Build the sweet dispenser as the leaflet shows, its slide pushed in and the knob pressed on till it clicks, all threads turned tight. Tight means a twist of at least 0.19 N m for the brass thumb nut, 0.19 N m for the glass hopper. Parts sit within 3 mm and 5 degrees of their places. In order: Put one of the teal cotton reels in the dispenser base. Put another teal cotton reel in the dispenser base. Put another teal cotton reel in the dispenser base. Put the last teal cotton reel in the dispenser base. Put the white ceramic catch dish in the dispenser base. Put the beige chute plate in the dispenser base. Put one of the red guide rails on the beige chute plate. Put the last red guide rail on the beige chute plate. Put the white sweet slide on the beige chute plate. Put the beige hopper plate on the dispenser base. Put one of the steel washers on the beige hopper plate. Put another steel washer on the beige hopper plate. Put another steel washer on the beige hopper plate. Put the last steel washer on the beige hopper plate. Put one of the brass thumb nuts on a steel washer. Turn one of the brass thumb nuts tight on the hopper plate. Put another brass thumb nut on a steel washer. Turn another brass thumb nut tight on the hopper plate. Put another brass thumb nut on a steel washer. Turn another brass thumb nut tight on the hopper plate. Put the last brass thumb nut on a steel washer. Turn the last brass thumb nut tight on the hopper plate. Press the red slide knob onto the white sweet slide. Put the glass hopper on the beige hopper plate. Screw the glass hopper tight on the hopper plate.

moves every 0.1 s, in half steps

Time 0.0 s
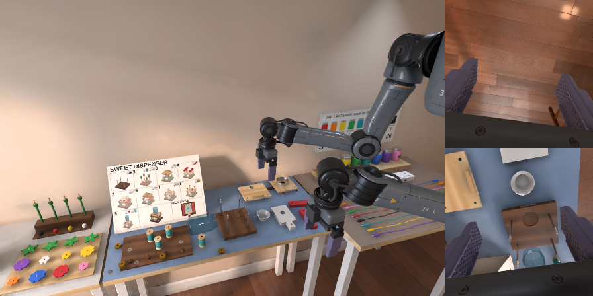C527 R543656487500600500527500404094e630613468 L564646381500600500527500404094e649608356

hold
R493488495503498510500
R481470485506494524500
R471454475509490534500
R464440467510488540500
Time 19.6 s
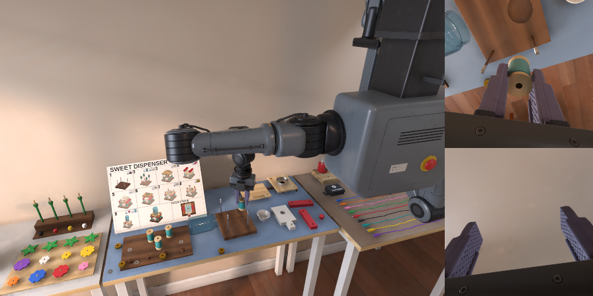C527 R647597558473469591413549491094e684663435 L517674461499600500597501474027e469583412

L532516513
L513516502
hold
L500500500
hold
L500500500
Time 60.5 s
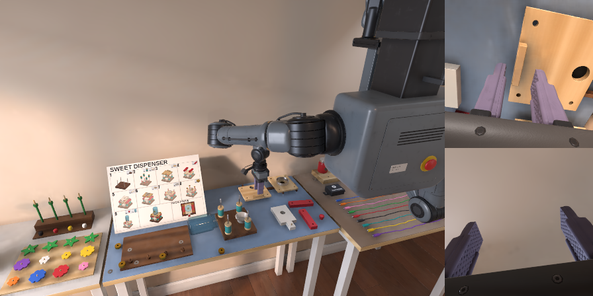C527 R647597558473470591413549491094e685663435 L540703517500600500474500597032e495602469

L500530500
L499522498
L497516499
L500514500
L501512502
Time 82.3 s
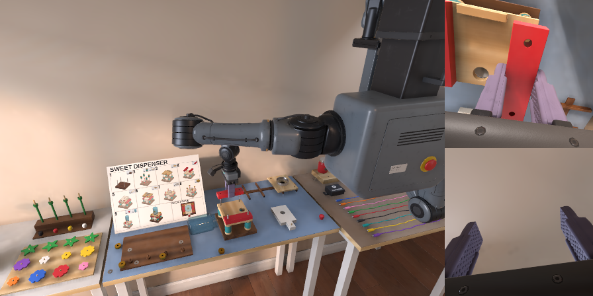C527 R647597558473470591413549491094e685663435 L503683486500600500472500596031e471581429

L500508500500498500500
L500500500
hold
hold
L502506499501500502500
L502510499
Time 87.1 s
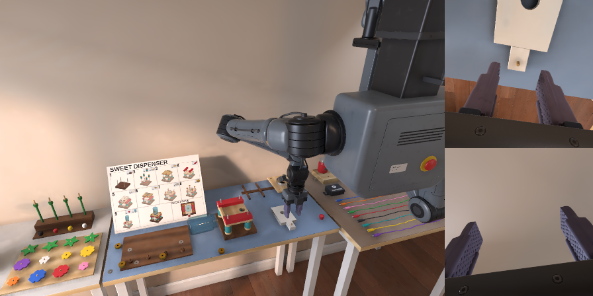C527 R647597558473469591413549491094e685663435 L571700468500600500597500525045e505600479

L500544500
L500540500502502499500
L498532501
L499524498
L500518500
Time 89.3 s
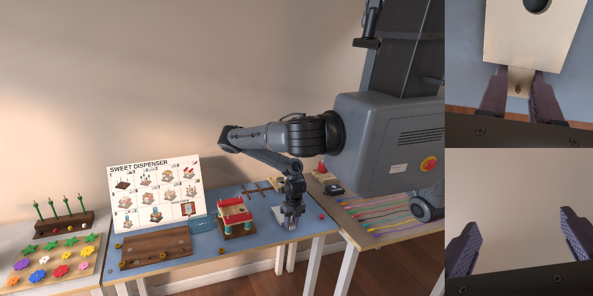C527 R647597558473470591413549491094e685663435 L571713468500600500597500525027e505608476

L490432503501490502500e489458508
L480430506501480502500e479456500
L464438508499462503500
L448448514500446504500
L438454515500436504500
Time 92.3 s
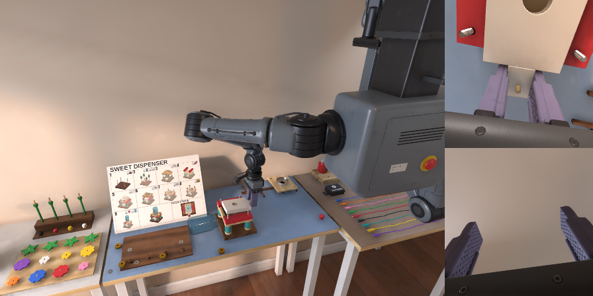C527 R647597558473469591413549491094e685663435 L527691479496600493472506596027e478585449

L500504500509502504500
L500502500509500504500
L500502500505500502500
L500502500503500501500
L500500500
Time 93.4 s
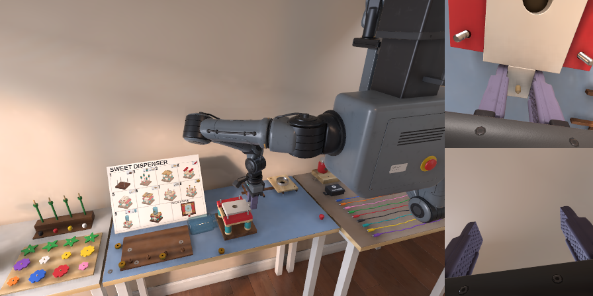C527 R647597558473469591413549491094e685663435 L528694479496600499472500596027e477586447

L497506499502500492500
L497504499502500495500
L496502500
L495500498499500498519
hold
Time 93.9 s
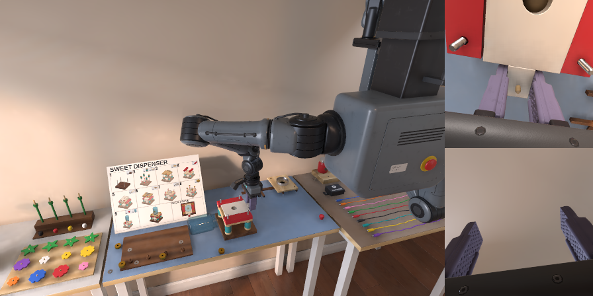C527 R647597558473469591413549491094e685663435 L526695479500600500472500596027e475586443

hold
hold
hold
hold
hold
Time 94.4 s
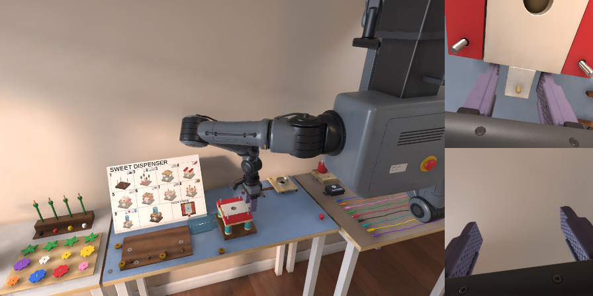C527 R647597558473469591413549491094e685663435 L526695478501600500472501596046e475586442

hold
L500474500
L503448505
L518450529
L540470554500500500540
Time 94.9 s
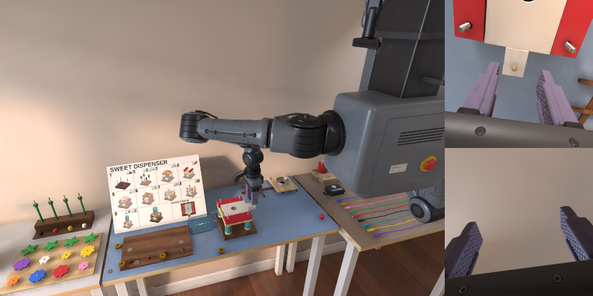C527 R647597558473469591413549491094e685663435 L529686482501600500472500596046e475583443

L562492583e549494601
L573508599
L577516606
L579518605
L580518607
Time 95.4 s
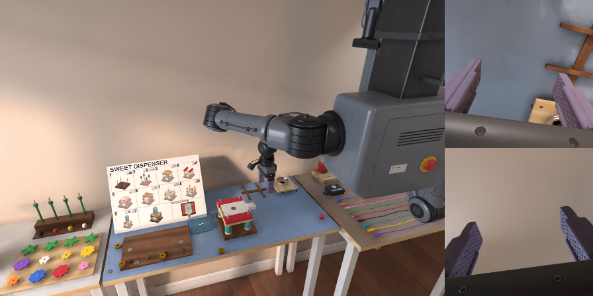C527 R647597558473469591413549491094e684664435 L549689510501600499472501596086e493585471

L580518607501500502500e599516583
L580516607e606514575
L580516607e612514565
L579518605
L574516601
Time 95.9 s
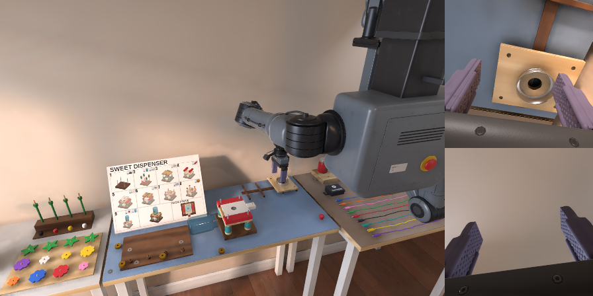C527 R647597558473469591413549491094e684663435 L571694539500600499472501596086e523590491

L559512582
L540508558
L518506529
hold
L496500502
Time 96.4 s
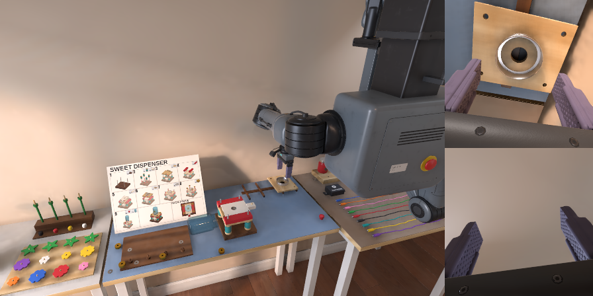C527 R647597558473469591413549491094e684663435 L579696550500600500472500596086e541593496

hold
L498502501
L497520499
L496538497
L498544496500502500500
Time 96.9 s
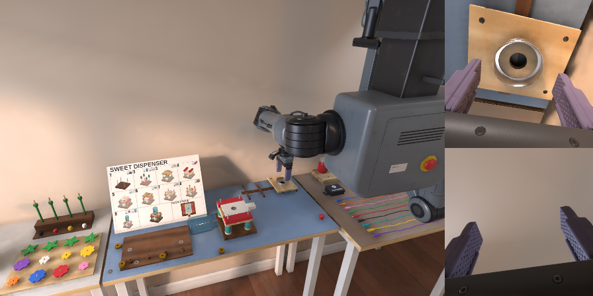C527 R647597558473469591413549491094e685663435 L578701550500600500472500596086e542596495

L497540499
L497532499
L500524500
L500520500
L500518500
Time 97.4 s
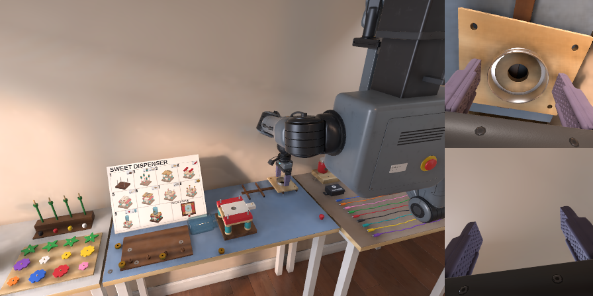C527 R647597558473469591413549491094e685663435 L578709550500600500473500596086e546601494

L500512500
L500508500
L500506500
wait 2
L500500500500500500473
hold
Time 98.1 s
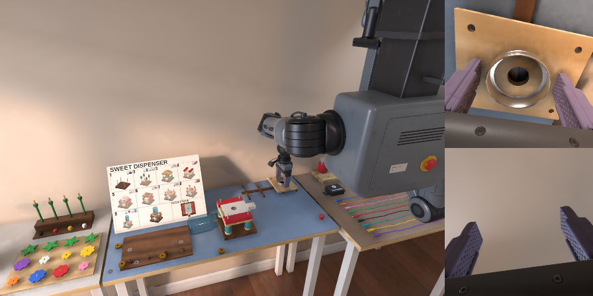C527 R647597558473469591413549491094e685663435 L578710550500600500473500596086e547603494

hold
hold
hold
hold
hold
hold
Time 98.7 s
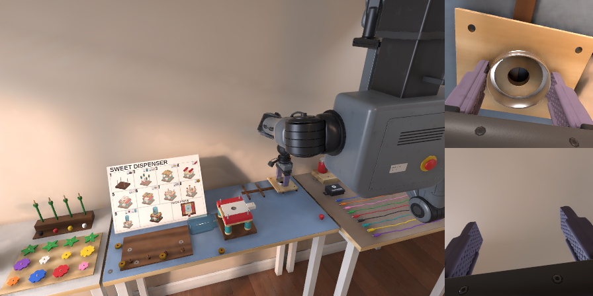C527 R647597558473469591413549491094e685663435 L578710549500600500473500596069e547603494

L500474500
L499446498
L491426496e456444507
L482420483
L461436457
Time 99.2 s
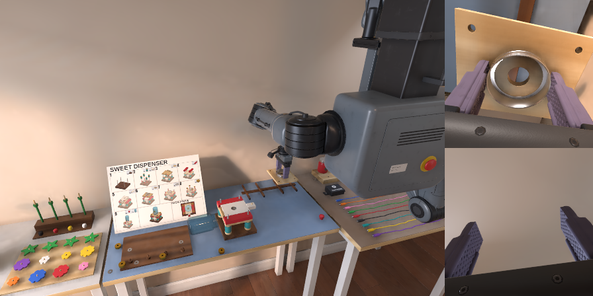C527 R647597558473469591413549490094e685663435 L575694547500600501473499596069e537592495

L441456436
L423472419498498501500
L417476413
L415478409e391478440
L414478407e398474432
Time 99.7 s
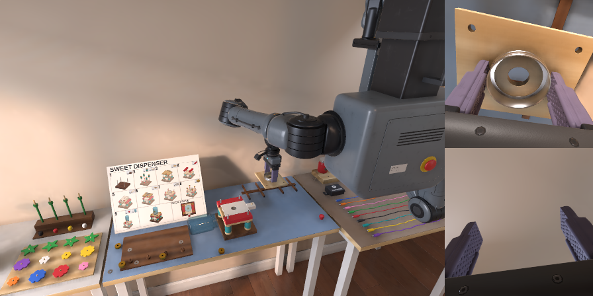C527 R647597558473470591413549490094e685664435 L554687524500600501472499596069e507585483

L414480406497498499500e406478425
L414480407e408482413
L414480407e417486408
L415478409500498500500e423482398
L417478408e429486388
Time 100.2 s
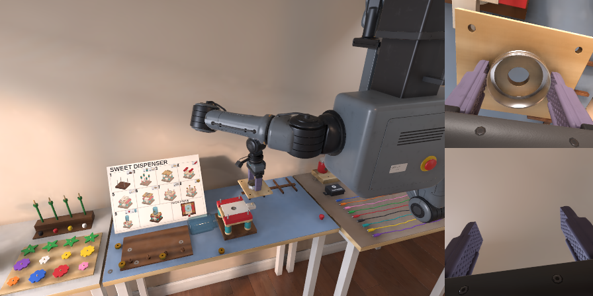C527 R647597558473469591413549490094e685663435 L530680498500600500471500596069e482580458

L415478409e438490379
L415480409e448496372
L420482413e460500369
L434490427e475506389
L450502445e489508415
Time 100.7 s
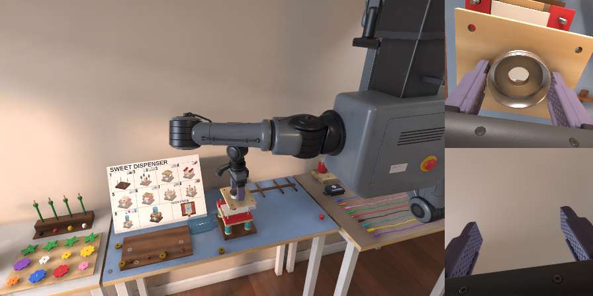C527 R647597558473470591413549490094e685663435 L510676475500600500471500596069e470579424

L471520470500498500500e495508457
L487534489
L496524497
hold
hold
L497506499
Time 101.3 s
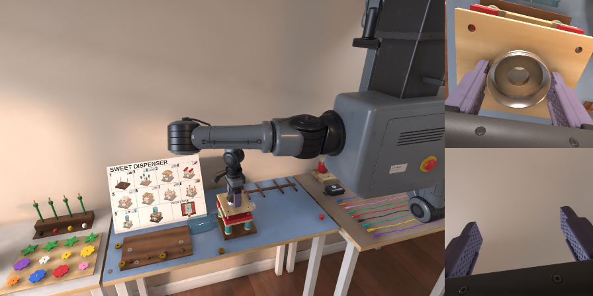C527 R647597558473469591413549491094e685663435 L507681473500600500470500595069e469581418

L496510500
L498510501
L500510500
L500506500
hold
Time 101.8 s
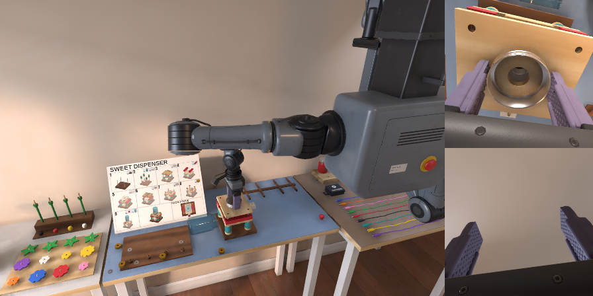C527 R647597558473469591413549491094e684663435 L507684472500600500470500595069e469581419

hold
L500514500
L500528500
L500524500
L498510501500502500517
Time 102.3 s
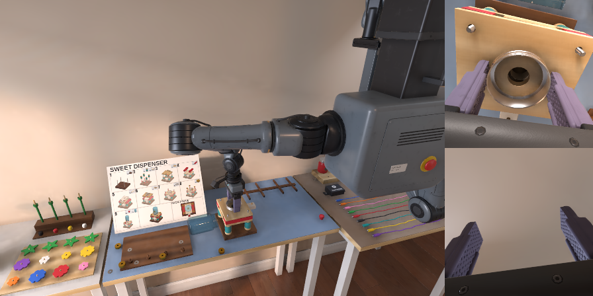C527 R647597558473470591413549491094e684663435 L507688473500600500470500595069e470582421

L500504500
L500500500500500500500
hold
hold
hold
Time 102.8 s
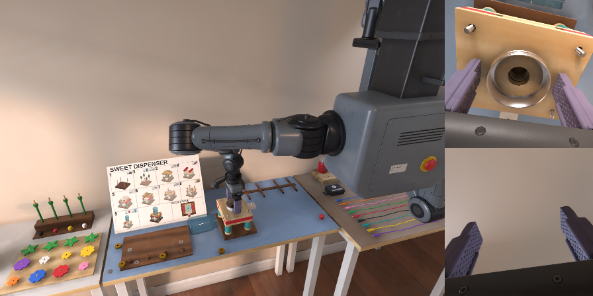C527 R647597558473469591413549491094e685663435 L507689473500600500470500596086e470582421

hold
hold
L500476500
L495454496
L473456487
L447474476500500500460
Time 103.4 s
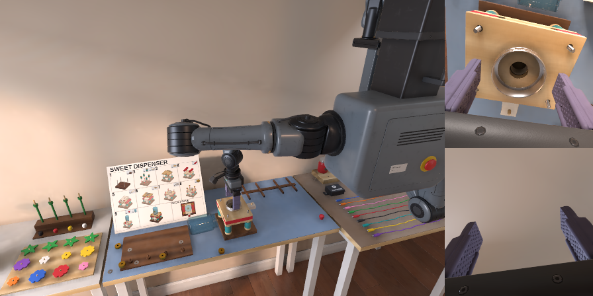C527 R647597558473469591413549491094e685663435 L504681471500600500470500596086e469581415

L420502465500500500460
L401526455498500501460
L392534451
L391534452500500500460
L390536450500500500460
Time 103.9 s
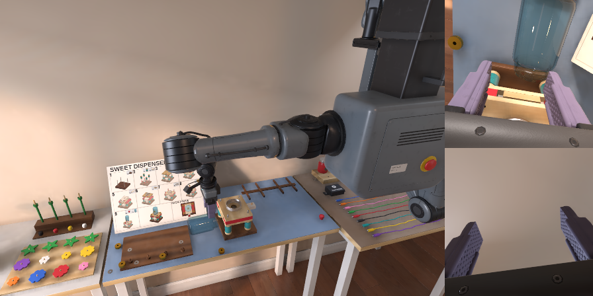C527 R647597558473470591413549490094e685663435 L478687460501600499471501596056e471583396

L392536451501500502470
L399536454e508508477
L409536460
L432544470
L457552480
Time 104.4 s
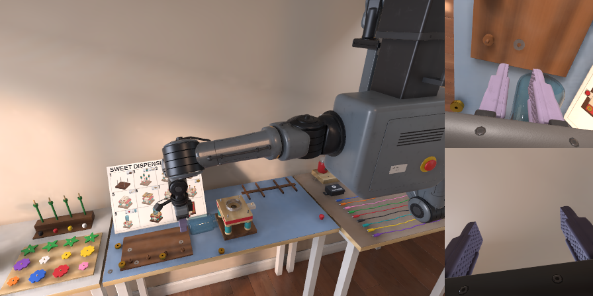C527 R647597558473470591413549491094e685664435 L452698448501600500471500596026e472584392

L482554492
L495548498
L500528500
L500508500
hold
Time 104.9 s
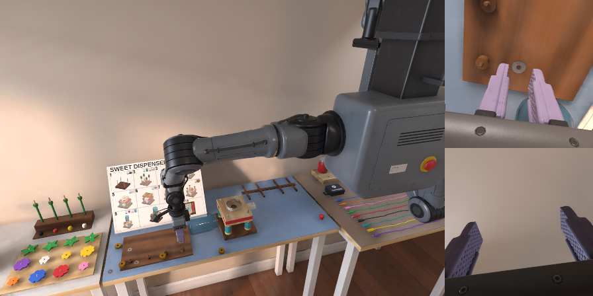C527 R647597558473469591413549491094e684664435 L450707447500600500471500596026e471585399

hold
L501522502
L500540500
L502532499
L501516502
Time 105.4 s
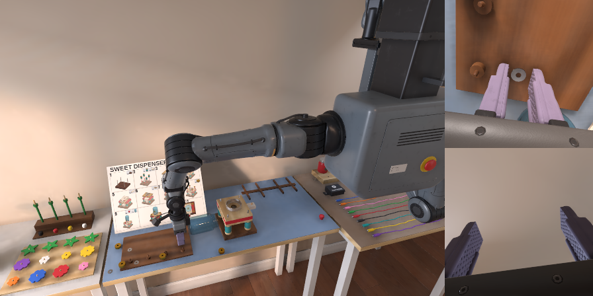C527 R647597558473469591413549491094e684664435 L450713447500600500471500596026e470586404

L500510500
L500506500
L499504498
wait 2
L499502498
L499498498
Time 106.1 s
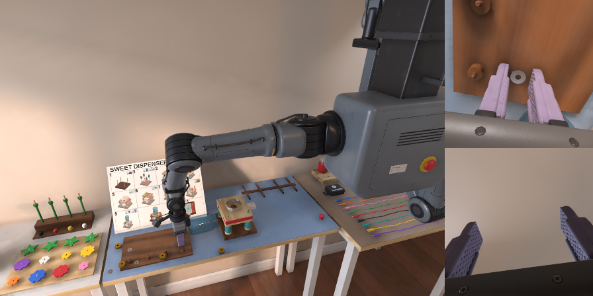C527 R647597558473469591413549491094e685664435 L450714447500600500471500596026e470586404

hold
hold
L501500502500500500497
L501500502500500500496
L500500500
hold
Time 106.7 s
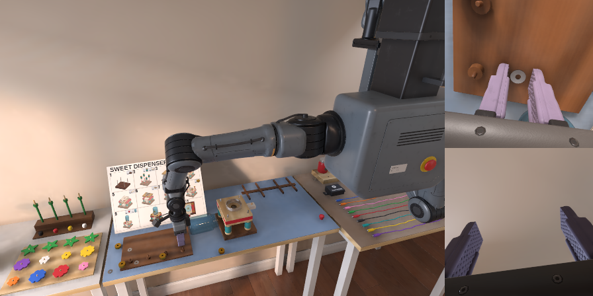C527 R647597558473469591413549491094e685664435 L450714447500600500471500596026e470586404

hold
L500500500500500500497
hold
L500500500500500500497
hold
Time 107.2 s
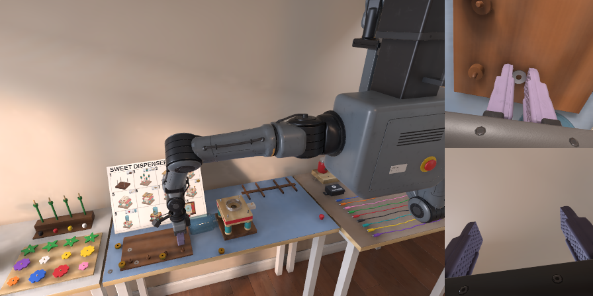C527 R647597558473469591413549491094e685664435 L450714447500600500471500596017e470586404

L500500500500500500497
hold
hold
L500500500500500500496
L500502500500500500508
L500504500
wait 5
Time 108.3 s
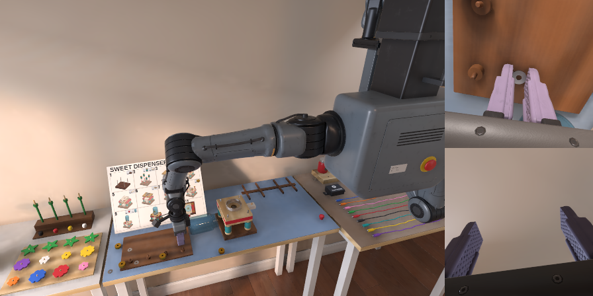C527 R647597558473469591413549491094e684664435 L450714447500600500471500596016e470586404

L500478500
L502450499
L508428502
L521422505
L551432511
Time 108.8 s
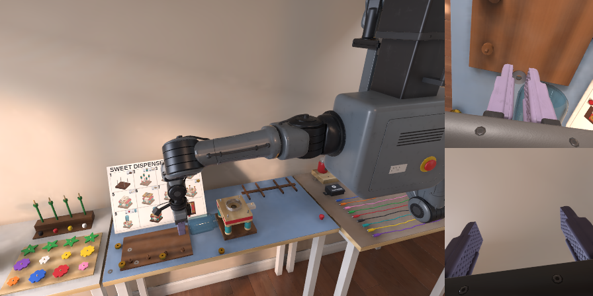C527 R647597558473469591413549490094e685664435 L453698448500600500470500596016e472584393

L579448517
L600458522
L613462526
L618464526
L618464526
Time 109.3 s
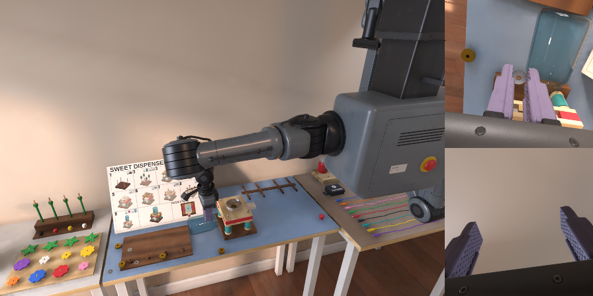C527 R647597558473469591413549491094e684664435 L482687454499600500470500596016e472582390

L618464526
L618466526
L618466526
L612468524
L596478519
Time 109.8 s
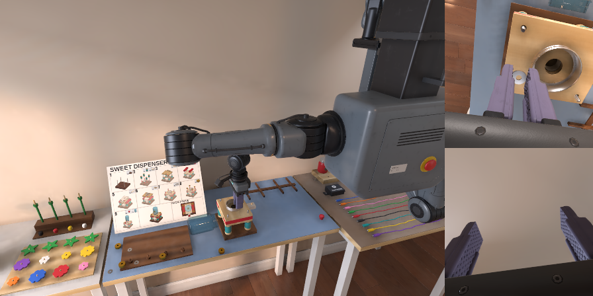C527 R647597558473469591413549491094e684664435 L514678461500600500471500596016e469583407

L574494515
L541516510
L515530503
L504524498
hold
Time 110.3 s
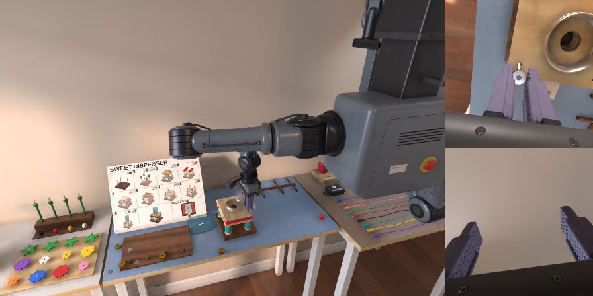C527 R647597558473470591413549491094e684664435 L522682462500600500471500596016e470585419

hold
hold
L499512503
L499524503
L500524500
L499518498e502498508
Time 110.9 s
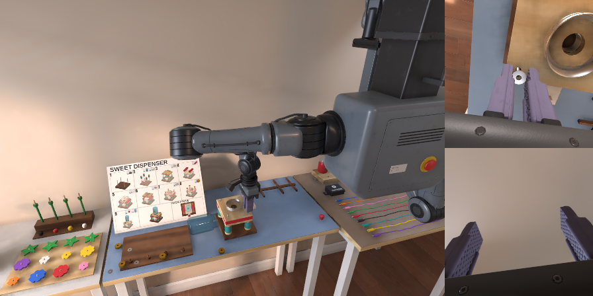C527 R647597558473469591413549491094e684664435 L522685463500600500471500596016e470586420

Le501494506
hold
L500500500
hold
L500502500
L500506500
L500512500500502500500
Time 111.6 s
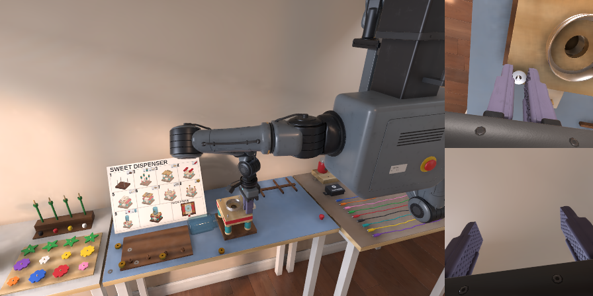C527 R647597558473469591413549491094e684664435 L522687462500600500471500596016e470586421

L500512500
L500508500500500500510
hold
hold
hold
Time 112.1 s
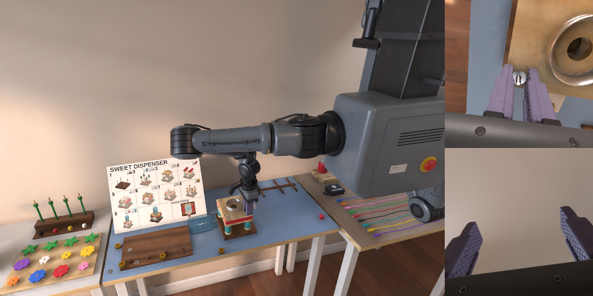C527 R647597558473469591413549491094e684664435 L522689462500600500471500596022e470586422

hold
hold
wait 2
L500474500
L497446499
L476436493500504500500
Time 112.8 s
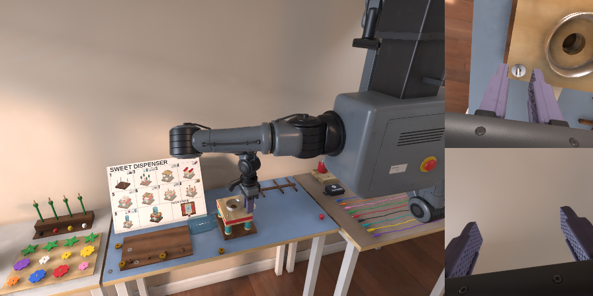C527 R647597558473469591413549491094e685664435 L521683462500600500471500596026e470585420

L449442482500508500500
L421470470498510501500
L398500461498514501500
L386514456500516500500
L380518453500516500500
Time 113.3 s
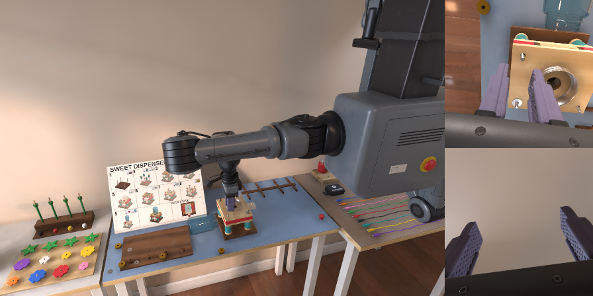C527 R647597558473470591413549490094e685664435 L499677454500600500482500598026e472582392

L378516454500516500500e528500420
L376516455500516500500e523502438
L377516457501518502500e519502458
L379516456501518502500
L381516455500516500500
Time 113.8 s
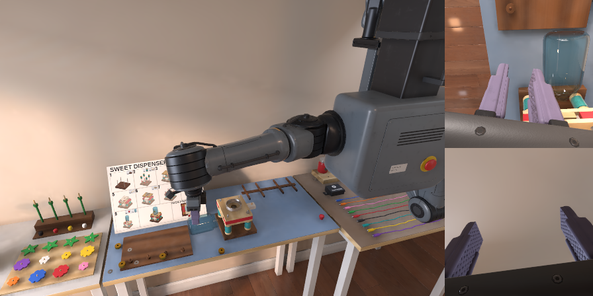C527 R647597558473469591413549490094e685663435 L465682442501600500498500600026e477581377

L378516454498516501500
L377516457501518502500e495502512
L379516456501518502500e492502520
L380516457501516502500e487500536
L383516458499516503500e477504551
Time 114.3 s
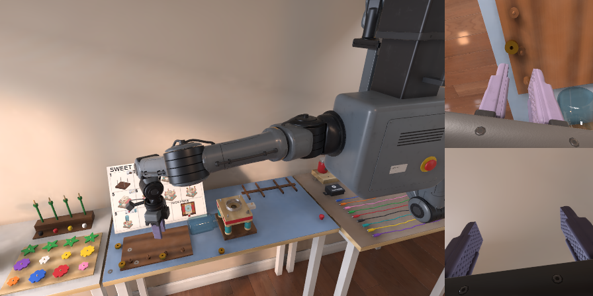C527 R647597558473470591413549490094e685664435 L432686429501600500513500599026e475581382

L394514463499516503500e478508557
L412514470500512500500
L442522481500508500500
L472528490
L491522496499502503500
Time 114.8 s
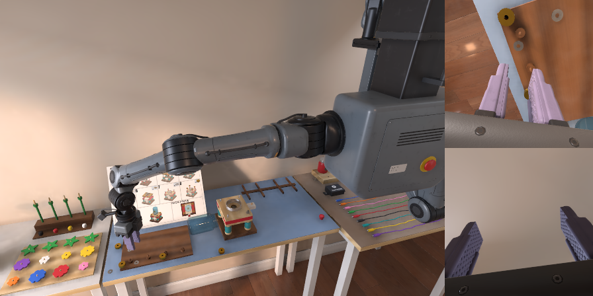C527 R647597558473469591413549491094e684664435 L412691421501600500523500597026e471583396

hold
hold
hold
R500504500 L501504502
R500518500e500518500 L501518502e499518503
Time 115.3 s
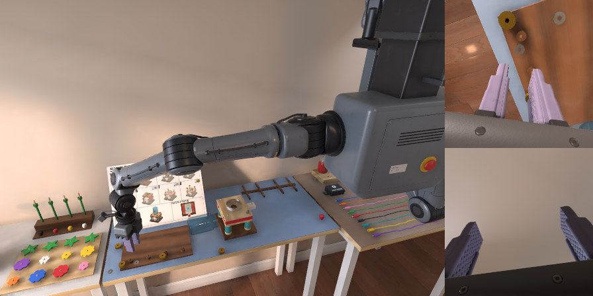C527 R647597558473469591413549491094e685664435 L411693421500600500523500597026e471584397

R500534500e501536502 L500534500e500536500
R500546500e500544500 L502546499e501546502
R500548500e500542496 L500548500e500544504
R500546500e500540496 L500546500e498542505
R500538500e501540502 L500538500e500540500
